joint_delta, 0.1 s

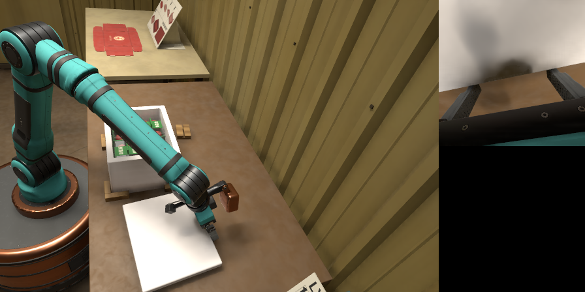R joints 41 15 102 21 52 -63, 671 -455 26, 35 6 -94, -18 98 0, 110. Base. Camera 466 -950 810, 28 71 -65, 96 -23 15

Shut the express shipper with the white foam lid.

R541469542503503469500
